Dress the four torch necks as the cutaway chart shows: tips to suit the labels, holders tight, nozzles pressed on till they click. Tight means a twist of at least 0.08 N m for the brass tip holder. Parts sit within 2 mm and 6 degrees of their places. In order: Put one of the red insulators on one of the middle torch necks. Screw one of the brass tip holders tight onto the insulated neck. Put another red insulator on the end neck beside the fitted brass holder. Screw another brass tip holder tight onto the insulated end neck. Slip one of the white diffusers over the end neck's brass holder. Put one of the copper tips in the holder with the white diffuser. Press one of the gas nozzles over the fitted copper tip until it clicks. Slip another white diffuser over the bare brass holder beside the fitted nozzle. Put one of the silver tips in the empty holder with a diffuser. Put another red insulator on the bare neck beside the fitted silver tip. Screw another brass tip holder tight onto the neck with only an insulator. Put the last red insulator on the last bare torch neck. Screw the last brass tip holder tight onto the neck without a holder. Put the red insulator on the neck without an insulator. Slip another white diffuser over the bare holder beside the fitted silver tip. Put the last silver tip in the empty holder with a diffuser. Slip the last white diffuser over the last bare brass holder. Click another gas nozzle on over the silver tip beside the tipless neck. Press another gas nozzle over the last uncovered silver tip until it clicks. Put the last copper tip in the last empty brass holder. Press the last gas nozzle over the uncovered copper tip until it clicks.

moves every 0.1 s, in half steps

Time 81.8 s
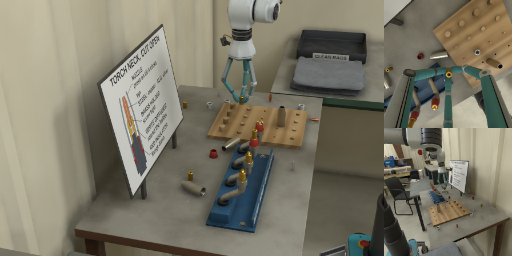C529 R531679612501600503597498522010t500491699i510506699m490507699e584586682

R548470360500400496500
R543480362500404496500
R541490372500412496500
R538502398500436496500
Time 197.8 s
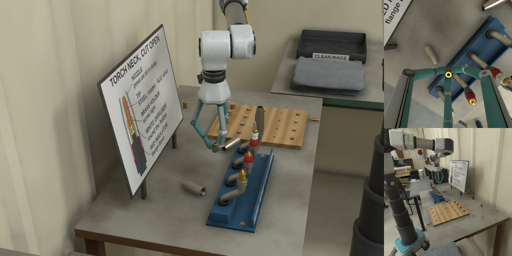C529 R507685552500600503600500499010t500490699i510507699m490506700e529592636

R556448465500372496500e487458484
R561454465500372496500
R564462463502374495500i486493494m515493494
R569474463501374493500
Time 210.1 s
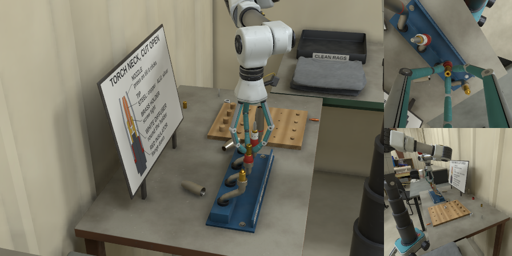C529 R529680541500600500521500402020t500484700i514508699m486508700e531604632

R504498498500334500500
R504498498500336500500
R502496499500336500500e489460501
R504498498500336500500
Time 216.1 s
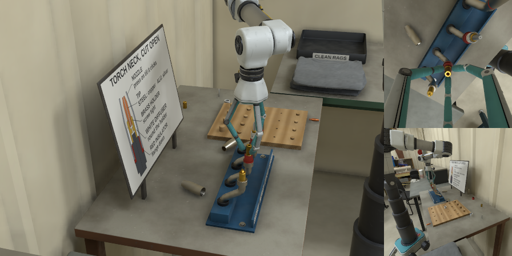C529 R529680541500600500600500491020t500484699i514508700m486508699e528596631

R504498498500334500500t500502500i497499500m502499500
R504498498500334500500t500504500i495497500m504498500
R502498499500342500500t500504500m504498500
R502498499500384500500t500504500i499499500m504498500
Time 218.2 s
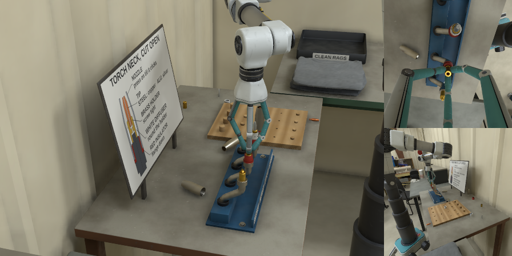C529 R529681541500600500574500433010t500489699i510506700m491505699e529599631

R504498498500664500500
R504498498500664500500
R504498498500666500500e514536506
R504498498500666500500
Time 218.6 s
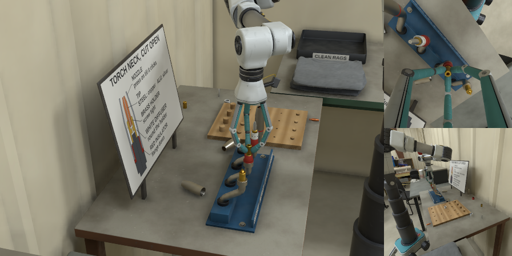C529 R529681541500600500494500400010t500488699i510506700m491505699e531605632

R504498498500666500500
R504498498501666502500
R504498498501666502500e516536505
R505498497501666502500
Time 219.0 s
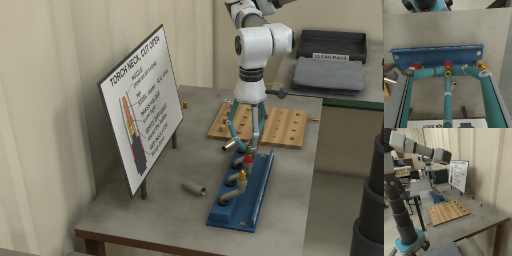C529 R529681541500600500418500442010t500488699i509507700m490505699e534611631

R504498498501664502500
R503498496500664500500
R504498498500664500500
R504498498499658503500t500507497i489493495m510494496e522542500
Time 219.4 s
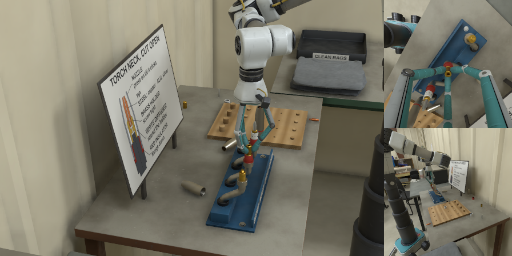C529 R529681541500600500404500527010t500489699i509507700m490505699e537618631

R503498496501624502500t500502499i496498499m503498499
Rt500499500i501500500m499500500
R503498496500494500500t500499500i501501500m499500500
R502498499500422500500t500498501i501501500m499500500
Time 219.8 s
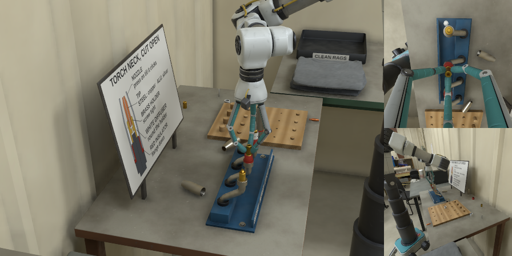C529 R529681540500600500428500569013t500488699i511508700m488507700e538622630

R502498499500372500500t500497500i502501499m499500499
R502498499500348500500i502501500m498501500e479452513
R502498499500338500500m499501500
R502496499500336500500i502500500m499501500
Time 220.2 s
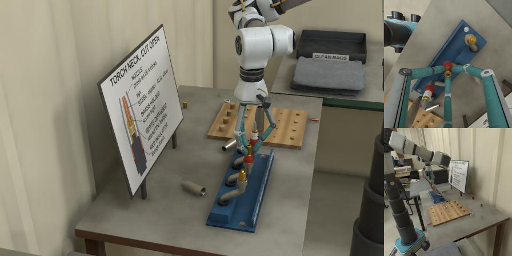C529 R529681540500600500400500503018t500485699i513509700m487507699e536616631

R504498498500336500500t500499501
R504498498500336500500
R504498498500334500500e484454508
R502498499502334499500
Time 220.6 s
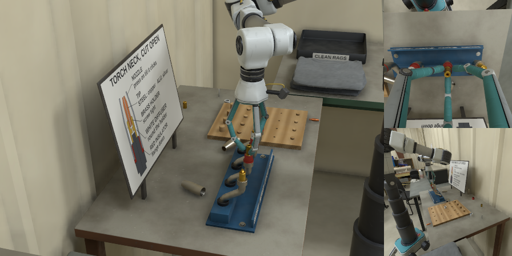C529 R529681540499600500435500424020t500484700i514509699m486508699e533609632

R502496499502334499500
R502498499502336499500
R502498499502336499500
R504498498499336498500
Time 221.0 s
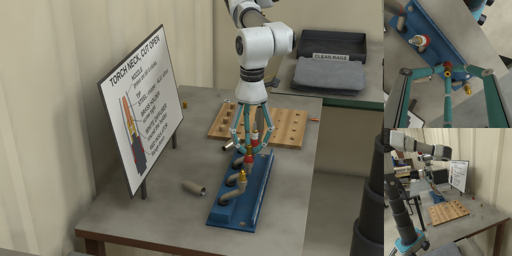C529 R529681541499600500518501402020t500484700i514509699m486508699e531603631

R502498499499334498500e490462503
R504498498499334498500
R502498499500334500500
R504498498500334500500
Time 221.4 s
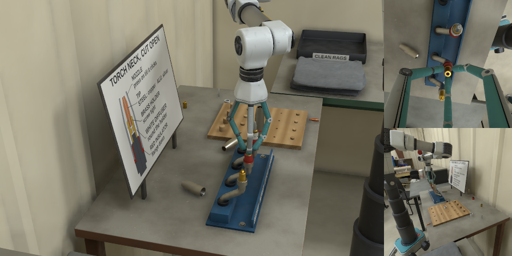C529 R529681541500600500588500453020t500484700i514509699m486508699e529597631

R504498498500334500500e491462500
R504496498500336500500
R502496499500336500500
R502498499500336500500t500503500i498498500m502499500
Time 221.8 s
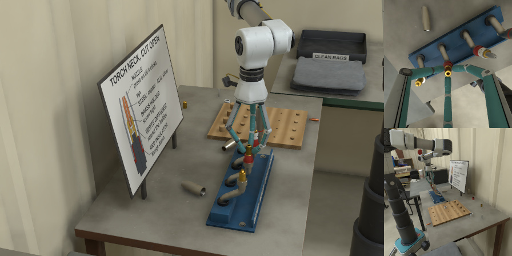C529 R529681541500600500592500539020t500484700i514509699m486508699e527592630

R502498499500334500500t500506500i496497500m504498500
R502498499500342500500t500506500e494466496
R502498499500384500500t500502500i496497500m504498501
R504498498500432500500t500503499i498498499m502499499
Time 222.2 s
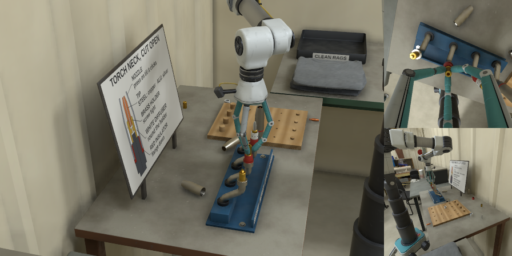C529 R529681541500600500533500594013t500488700i511507700m489506700e526587629

Rt500507497i493495497m507497497
Rt500511496i488492495m512494495
Rt500512496i486491494m514494495
hold
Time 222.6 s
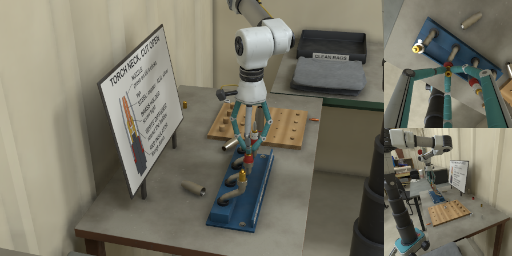C529 R529681540500600500520500598010t500490699i510507699m490505699e526586629

R502498499500508500500t500513495i484490493m516493493
R502498499500546500500t500514494i482488491m518492492
R502498499500592500500m519491492
R503496501501626502500t500514495i481489492
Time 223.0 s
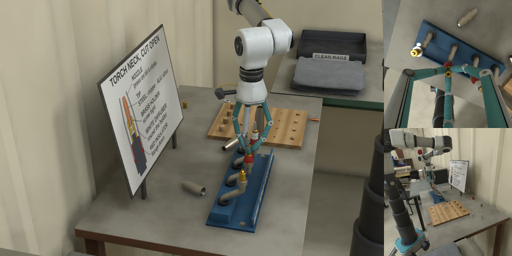C529 R529681540500600500532500595009t500490699i511505699m491506699e526587629

R503496501501644502500m517490492
R504498500501650502500
R504498500500652500500i480491492e508524512
R504498498500654500500
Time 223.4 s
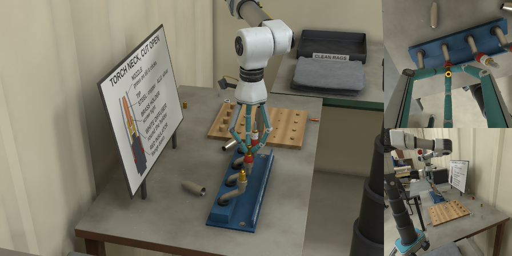C529 R529681540500600500593500538009t500490699i511505699m491506698e527592630

R504498498500654500500
R504498498500654500500
R504498498500654500500
R505496497501654502500i479492492
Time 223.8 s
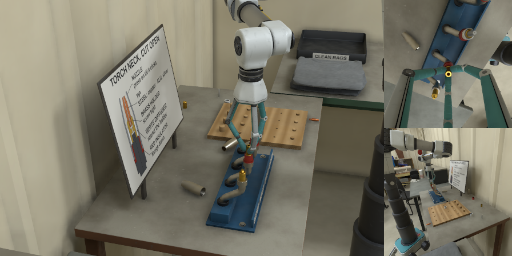C529 R529681541500600500590500457009t500490699i511505699m491506698e529597631

R505498497501654502500
R505498497500652500500e511530504
R505496497500652500500
R505496497500652500500
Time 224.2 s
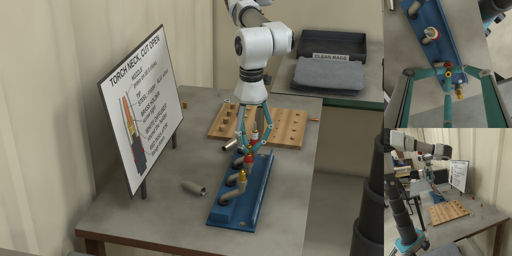C529 R529681541500600500529500404009t500490699i510506699m490505699e530602632

R504498496500654500500
R504498496501654502500
R503498496501654502500
R503496496501654502500e515534504
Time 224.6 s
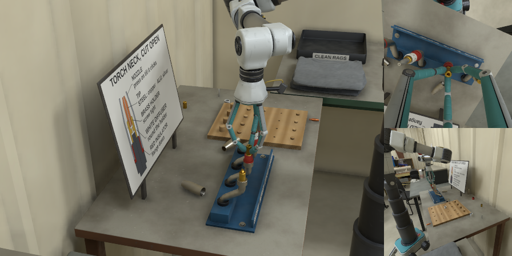C529 R529681541500600501449501414009t500490699i510506699m490505699e532608631

R503496496499654503500
R503498496499654503500
R501498497499654503500
R501498497500654500500e517536503
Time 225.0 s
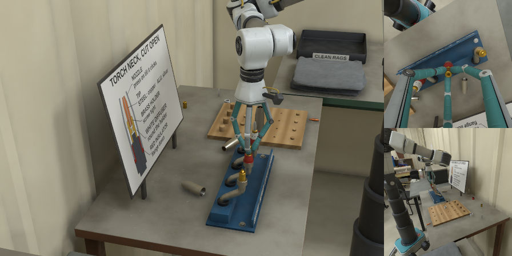C529 R529681541500600500402500480009t500490699i509506699m490505699e535614631

R501498497500648500500t500510496i486492494m515493494
R501498497500614500500t500503499i495497498m505498498
Rt500499500i501500500m499500500
R502498499501490502500t500499500i501501500m499501500
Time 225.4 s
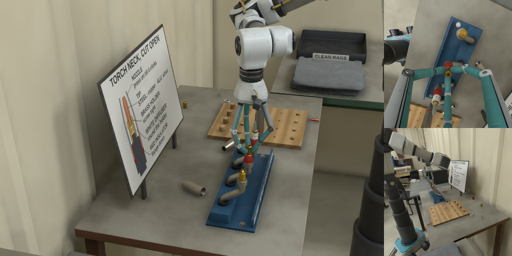C529 R529681541500600500410500545012t500489699i511507699m489506699e537619631

R502498499501422502500t500499500i501501500m499501500
R502498499500372500500t500498500i501502500m498501500
R504498498500348500500t500499500i498498500m502500500e481454512
R504498498500338500500i496497500m503499500
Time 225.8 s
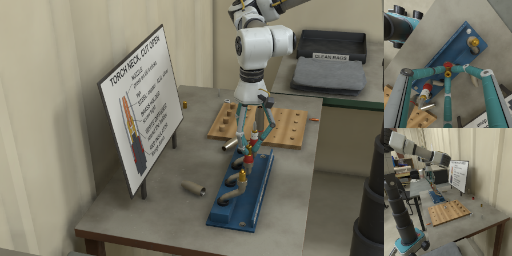C529 R529681541500600500400500494015t500486699i512508699m487507699e535615631

R504498498500344500500
R501498497500384500500t500501500i499499500m501500500
R501498497t500506498i493495496m508496497
Rt500512496i486491493m515492494
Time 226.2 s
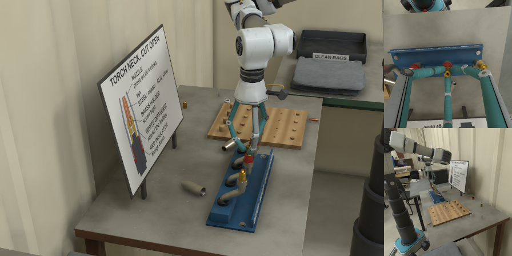C529 R529681540499600500427500432012t500487699i509506699m489506699e533610632

Rt500515494i483489492m518490492
R503496496t500510497i490492496m511494496
Rt500510497
hold
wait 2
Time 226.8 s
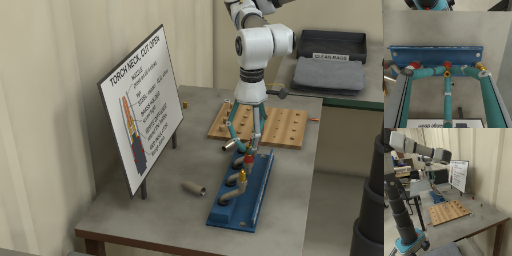C529 R529681540499600500429500429010t500487699i508506699m490505699e533610631

R501498497500524500500
R501498497500550500500
R502498499500570500500
R502496499500580500500
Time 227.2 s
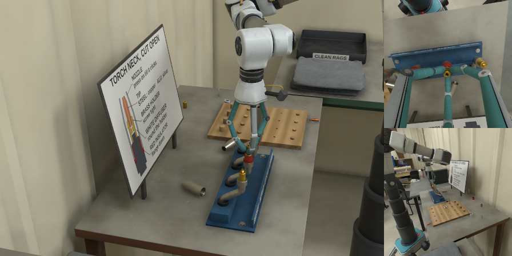C529 R529681540500600500417500445010t500487699i508505699m490506699e534611631

R500498500500582500500e509514504
R500496500500582500500t500511496i489493495m511491495
R502498499500582500500i488493495
R502498499500584500500i487494495m510490495
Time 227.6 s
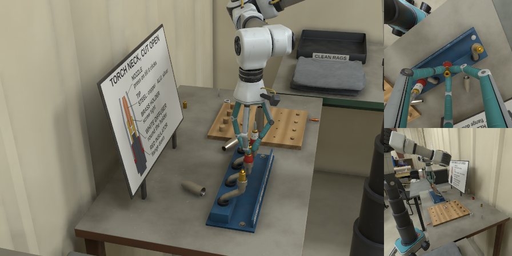C529 R529681540500600500401500486010t500487699i509503699m491507699e535614631

R502496499501584502500t500512496i486495495
R502496499501580502500
R502496499501558502500i485497495m509487495
R503498501500534500500i484498494m508485494
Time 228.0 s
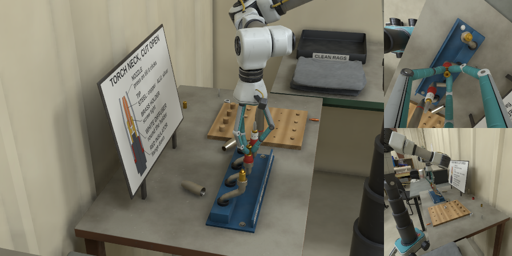C529 R529681540500600500404500528009t500488699i509502699m492508699e537618631

Rt500513495i483497494m508483494
Rt500515495i481497493m510482493
Rm510481493
Ri480498493m510481493
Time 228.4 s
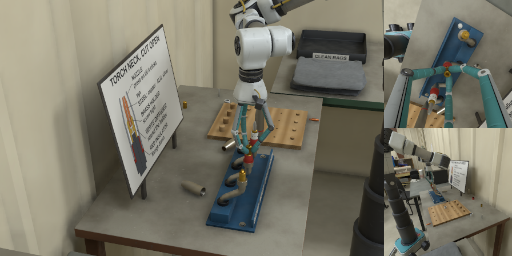C529 R529681541500600500406500534009t500488699i509502699m492507698e537618631

R502496499500502500500
R502496499500514500500
R502498499500530500500i480498493m509480493
R503498501501540502500
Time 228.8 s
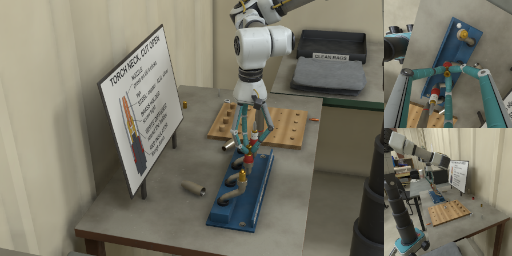C529 R529681541500600500408500539009t500488699i509503699m491507699e537619631

R503498501501544502500i480499493e504506503
R503496501501534502500
Ri479500493
hold
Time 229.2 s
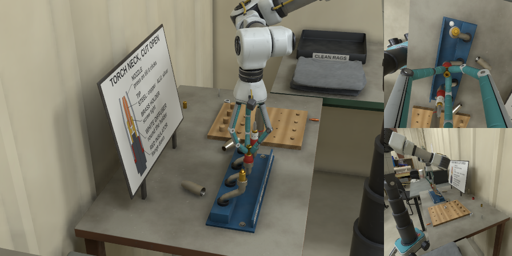C529 R528681540499600500417499556009t500488699i508502699m491507699e538620631

R504498500t501515494i480502493
hold
hold
R504498500500514500500t501515495i490493496
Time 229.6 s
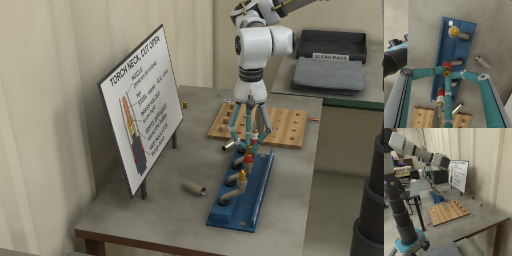C529 R529681541499600500418499557010t500487698i494510695m490504698e538620631

R502498499500528500500i498487497m511484493
R499498498500542500500t500513496i500486498m516503496
R498498501500544500500
R500498500500534500500
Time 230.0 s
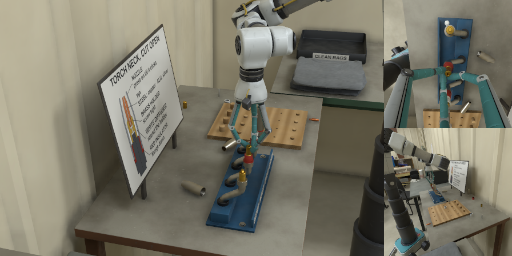C529 R529681541500600500429500570009t500489698i493509695m494491695e539621631

hold
hold
hold
hold
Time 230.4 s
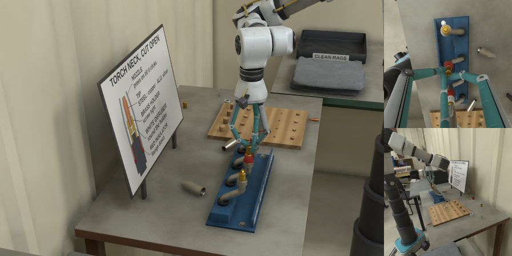C529 R529681541500600500435500576008t500490698i493509695m494492695e539622631

Rt500514495i496485496m514503496
R502498499500500500500
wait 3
R502498499
hold
Rt500513495m513503496
hold
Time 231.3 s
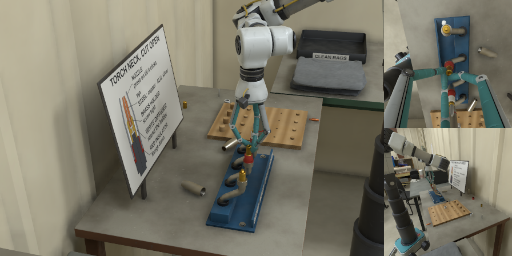C529 R530681541501600500435501576006t500491698i491508694m495493695e539622631

Ri496490497m511501497
R499498498t500509497i502491499m507503498
Rt500499499i512497502m497509501
Rt500489501i523503505m487515504
Rt500487502i526505506m484517505
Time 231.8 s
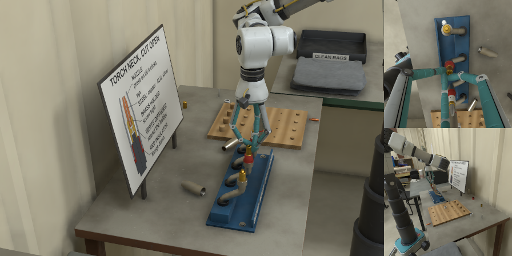C529 R530681541501600500435500576008t500488697i492507693m492497695e539622631

Ri529504507m488515504
Rt500497501i521503504m497506501
Rt500501500i506500501
Ri498498500m501500500
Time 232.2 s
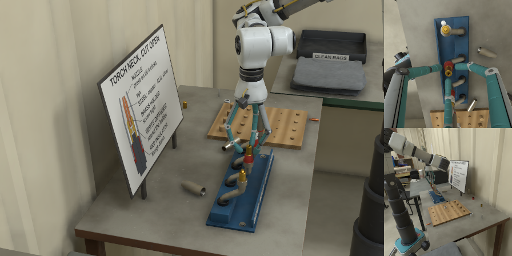C529 R530681541501600500435500576033t500479699i522512700m481512699e539622631

Ri495497499m501499500
Rt500501500m502499500
hold
Ri499500500m501499500
Rt500499500i500501500m499500500
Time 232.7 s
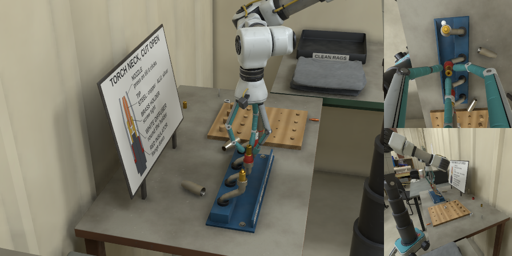C529 R530681541501600500435500576027t500480699i517510699m483511699e539622631

R499498498501470502500t500501500i499500500m500499500
R492500497501422502500t500505498i494496498m506496498
R492498497501378502500t500502500i498499500m502499500
R494498496501352502500t500502500i498499500m503499500e478454509
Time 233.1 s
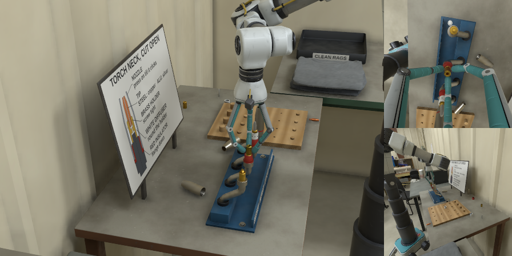C529 R529681541500600500415500553019t500483698i513508698m486508698e538620631

R499498498500340500500t500505499i494496498m507496498
R503498496500336500500t500503501i497498501m503498501
R501498497502366499500t500498501m502499501
R501498497502414499500i499500502m501499502
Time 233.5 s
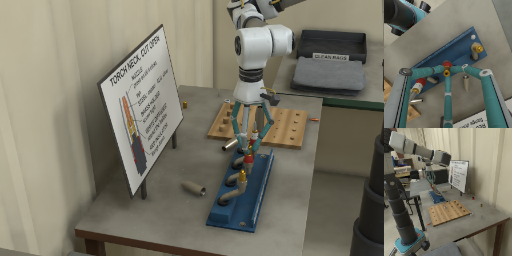C529 R528681541499600500404499471015t500484700i511506699m489506699e535613631

R498498496i496498500m504498500
Ri495497500m504497500
Ri499499500m505497500
Rt500502499i498499499m501499499
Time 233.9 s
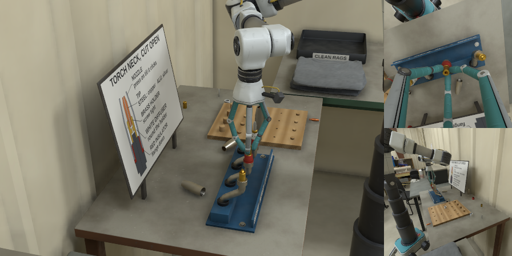C529 R528681540500600501411500455012t500481700i508505700m492504700e534612631

R504498498t500508498i491495496m508496496
Rt500513496i484491493m514492493
Rt500511497i486492494m513493495
Ri487491494m512492495
R504498498500506500500t500511497
R502498499500526500500t500511496i487490493m512491494
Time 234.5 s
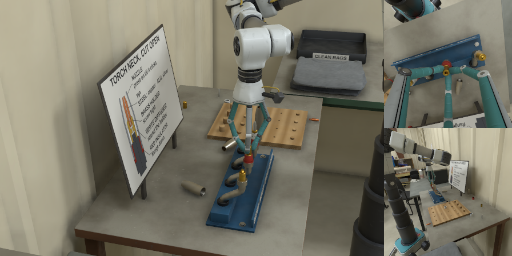C529 R528681540500600501410500456008t500484699i506505699m494504699e534612631

R502498499500548500500i486490493
R502498499500564500500t500512496m513490494e507510505
R502496499498572501500
R502496499499576503500
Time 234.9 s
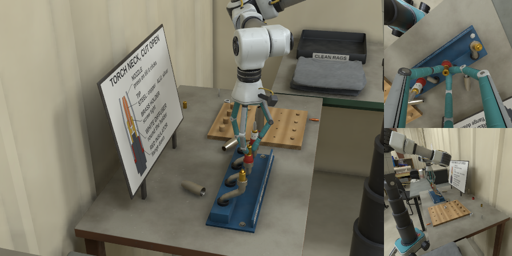C529 R528681541500600500401500488008t500483699i507503699m496505699e535614631

R504496498501572502500t500513496i484491493m511488494
R504498498501552502500t500515495i482490492m512486493
Rt500512496i484493493m509487494
R504498498500512500500
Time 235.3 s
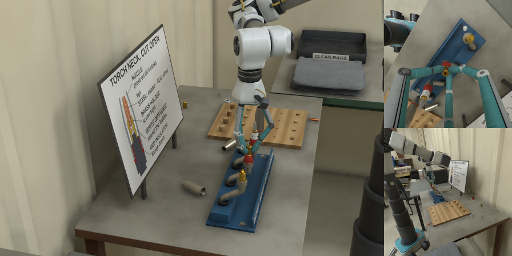C529 R528681541499600501401499515008t500483699i507502699m496505698e536616631

Rt500514495i482493492m510485493
Rt500515495i480492492m511484493
Rm511483493
Ri481493492
hold
R502496499500510500500m511482492
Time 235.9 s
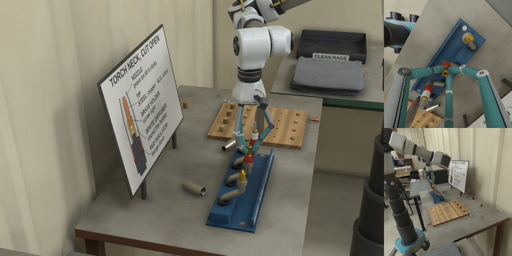C529 R528681541500600501401500516007t500484699i506502699m496505699e536617631

R502496499500524500500
R502498499500536500500m510481492
R503498501500544500500t500511497i487498495m505485495
R504498500500538500500
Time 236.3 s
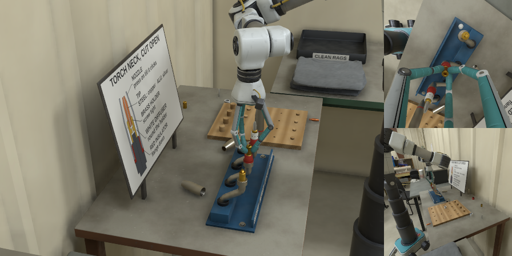C529 R528681541500600500405500531007t500484699i506502699m496505699e537618631

hold
Ri488496496m506484495
R504498498t501513496i486495495m507482494
Rt501516495i484490493m509481493
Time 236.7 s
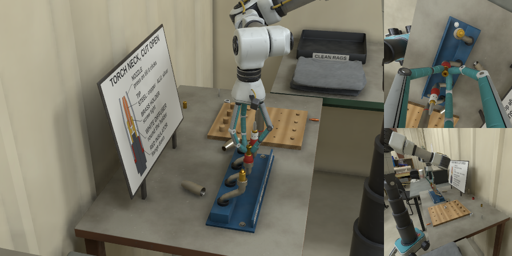C529 R528681541500600500409500541006t500484699i505503699m496505699e537619631

Ri483490492
Rm509481493
R504500500501510502500t501515495i484491492
R504500500501524502500
R506500499500536500500e504506504
